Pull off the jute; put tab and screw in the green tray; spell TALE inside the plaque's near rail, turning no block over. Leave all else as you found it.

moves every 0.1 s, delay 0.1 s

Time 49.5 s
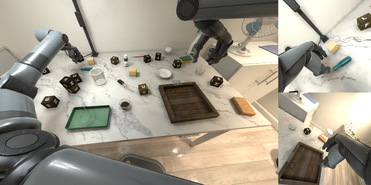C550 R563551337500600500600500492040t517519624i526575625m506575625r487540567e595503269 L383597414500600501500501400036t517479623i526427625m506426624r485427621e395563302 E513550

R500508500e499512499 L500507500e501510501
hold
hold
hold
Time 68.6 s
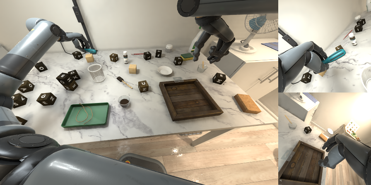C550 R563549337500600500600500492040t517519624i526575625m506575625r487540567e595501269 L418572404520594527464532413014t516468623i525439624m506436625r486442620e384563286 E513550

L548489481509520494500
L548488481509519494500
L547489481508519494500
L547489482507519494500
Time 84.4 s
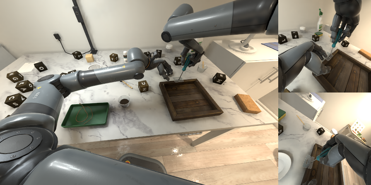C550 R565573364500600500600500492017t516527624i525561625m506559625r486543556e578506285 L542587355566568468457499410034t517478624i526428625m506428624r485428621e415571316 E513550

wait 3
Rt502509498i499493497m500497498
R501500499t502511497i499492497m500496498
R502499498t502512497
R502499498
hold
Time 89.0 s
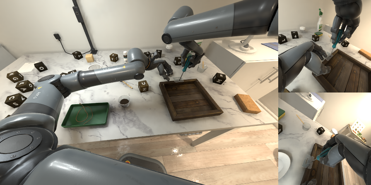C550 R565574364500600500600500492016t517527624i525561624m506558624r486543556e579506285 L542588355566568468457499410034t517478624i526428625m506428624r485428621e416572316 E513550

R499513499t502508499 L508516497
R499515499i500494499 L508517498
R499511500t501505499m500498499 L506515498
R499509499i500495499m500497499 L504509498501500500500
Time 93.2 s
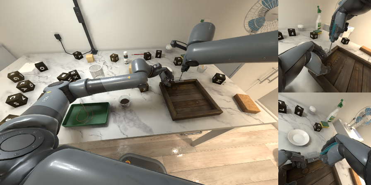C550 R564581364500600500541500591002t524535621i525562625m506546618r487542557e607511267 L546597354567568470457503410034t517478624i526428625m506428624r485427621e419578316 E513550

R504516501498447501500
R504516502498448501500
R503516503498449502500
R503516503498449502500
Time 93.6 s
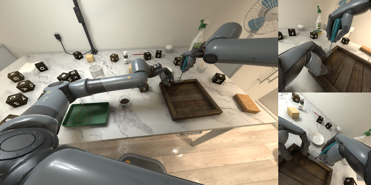C550 R565581364500600499466501594002t525536621i525562625m506546618r487542557e613518264 L546597354567569471457503410034t517478624i526428625m506428624r485427621e419578316 E513550

R503516503499446501500
R501517503499445501500
R500516503499446502500
R499516503498447502500
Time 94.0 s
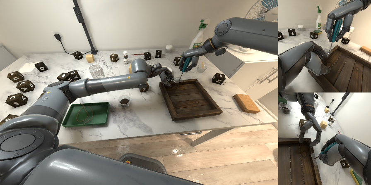C549 R565581365501600500410501543002t525535621i525562625m506546618r487542557e610530276 L546597354567569471457503410034t517478624i526428625m506428624r485427621e419578316 E513550

R499516503498447502500 Lr500498501
R498516502499454502500
R498515502499464501500
R498515501498478501500
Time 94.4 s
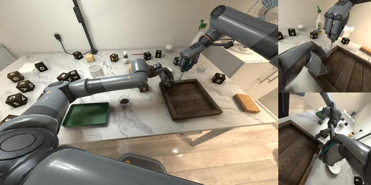C550 R565581365500600500403500474002t525535621i525561625m506545618r487542557e597537290 L546597354567569471457503410034t517478624i526428625m506428624r485428621e419578316 E513550

R499515502498491501500
hold
hold
R502503503498507502500
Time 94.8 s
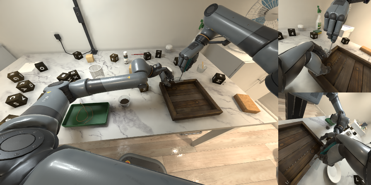C550 R565581365501600500408501462002t525535621i525561625m506545618r487542557e594537292 L546597354567569471457503410034t517478624i526428625m506428624r485428621e419578316 E513550

R502504503498517502500
R502506502499533502500 Lr500497502
R502506500500546501500e541490462 Lr500495502
R502506500500553500500e538483456
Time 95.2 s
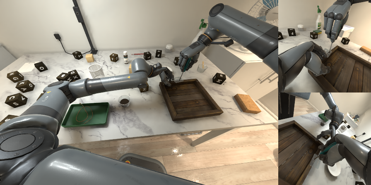C550 R565580365500600499400500497003t523535622i525561625m506547619r487542557e606535282 L546597354567568470457503410034t517478624i526428625m506428624r485429621e419578316 E513550

R502507500499554500500t497517494r500501499e529480458
R501507500499550501500e520481463
R501507499500546501500e511477470 L501512501r500495502
R501507499500543500500e504476477
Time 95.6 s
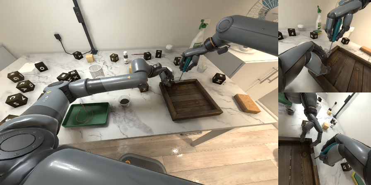C550 R565580365500600498426501567003t523535622i525561625m506547619r486543556e614525266 L546597354567568470457503410034t517478624i526428625m506428624r485428621e419578316 E513550

R501507500499542500500e499480485
R501507501499541500500t499517494
R500507501499542500500 L500512501
R500507500499544499500
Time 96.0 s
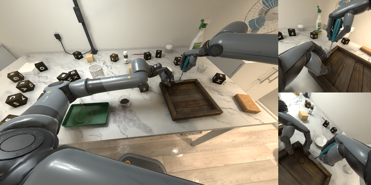C550 R565580364499600498472501596003t523535622i525562625m506547619r486543556e614519262 L547597354567569470457503410034t517478624i526428625m506428624r485429621e419578316 E513550

R500507501499548498500 Lr499494502
R500507502499551498500e478489524
R500506502499554498500e470488530
R500506502499555498500e465491534
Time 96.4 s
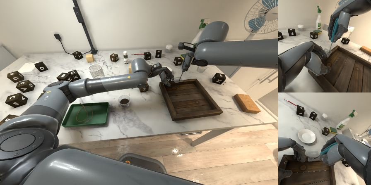C550 R565580364498600499549502587003t523535622i525562625m506547619r486543556e604513271 L546597354567569470457503410034t517478624i526428625m506428624r485428621e419578316 E513550

R500506502499555498500e462495535 Lr499493502
R501505502499555498500e458497534
R501505501499550498500e459500530
R501505501499539498500e468504522
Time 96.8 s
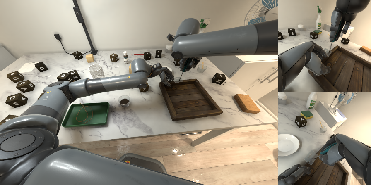C550 R564581364498600499597502525003t523535622i525562625m506547619r486543556e588512285 L546597354567568470457503410034t517478624i526428625m506428624r485428621e419578316 E513550

R501505501499526499500e479506515
R502505501498513499500t500517494m500499500
L501511501
hold
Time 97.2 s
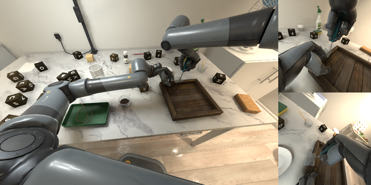C550 R564581364498600499600501493003t524535622i525562625m506547619r486543556e583513288 L546597353567568470457503410034t517478624i526428625m506428624r485428621e419578316 E513550

R502505501499500500500 Lr499492502
R502506501499496500500m500499499
R503507501500489499500
R503508501500477498500
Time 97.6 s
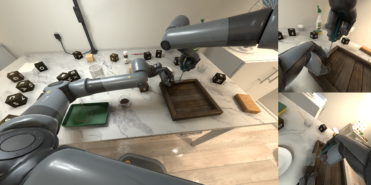C550 R564581364498600500600502497002t524535622i525562625m506546619r486543556e584512287 L547597353567568470457502410034t517478624i526428625m506428624r485428621e419578316 E513550

R504509501499462499500
R504509501499452500500
R504509500499449500500
R503509500498448500500
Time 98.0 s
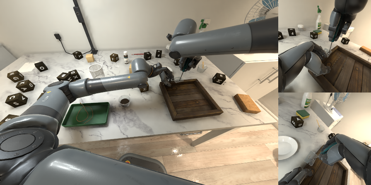C550 R565580364500600501585500553002t526535622i525562625m506546618r486543556e599512277 L547597354567568470457502410034t517478624i526428625m506428624r485427621e419578316 E513550

R503510501498447500500
R504510501499447501500 Lr499493501
R505510501499448501500
R504510501499448500500
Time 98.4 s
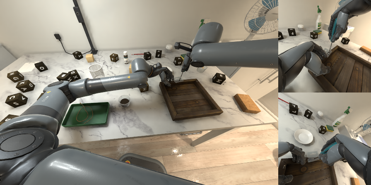C550 R565580364500600500523500597002t526536622i525562625m506546618r486543556e612517265 L546597354567569470457502410034t517478624i526428625m506428624r485427621e419578316 E513550

R505509502499448500500
R505509503499448501500
R505509504499448501500
R503509503499447500500 L501512502
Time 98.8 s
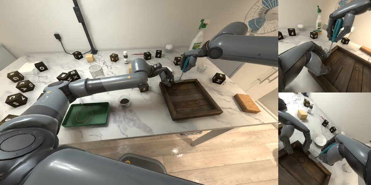C550 R566580364500600500449500586002t526536622i525562625m506546618r486543556e615523264 L546597354567569470457502410034t517478624i526428625m506428624r485427620e419578316 E513550

R501509503499447500500
R501509503499447501500 Lr499494502
R501509504498447501500
R500509504498448500500t496515494i499483494 Lr499494503
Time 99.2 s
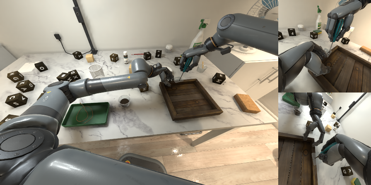C550 R566580364500600500403500525002t526536622i525562625m506546618r486543556e608534279 L546597354567569470457503410034t517478624i526428625m506428624r485427620e419578316 E513550

R499508503499454500500
R499508502499463500500
R500508501499477500500
R501508501499490500500 L501511501
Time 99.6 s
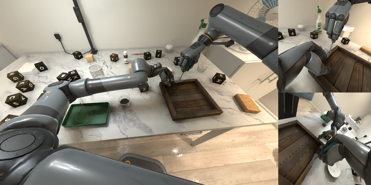C550 R565581365500600500406500466002t525536622i525562625m506546618r486543556e596538291 L546597354567569471457503410034t517478624i526428625m506428624r485428621e419578316 E513550

R501508502
Lr499493502
R501502503500500500500
R501502503499504500500
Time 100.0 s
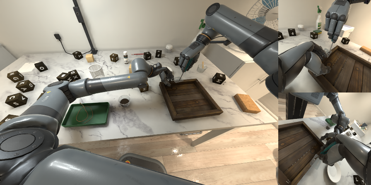C550 R565581364500600500408501462002t525536622i525562625m506546618r486543556e595538291 L546597354566569470457503410034t517478624i526428625m506428624r485428621e419578316 E513550

R502503504499512501500
R502503503499526501500 Lr499492502
R503504502500542500500e538492466
R503504500500551500500e540485458 Lr499492501
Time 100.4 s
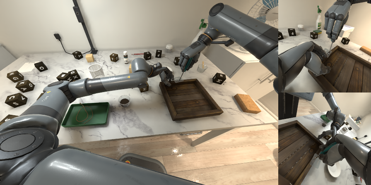C550 R566580365500600499401500489002t524535622i525562625m506546619r486543556e604536283 L546597353567568470457502410034t517478624i526428625m506428624r485428621e419578316 E513550

R502504499500554500500
R501505500500552500500
R501505500501548500500e515478466 Lr499492502
R501505500501545500500e507476474
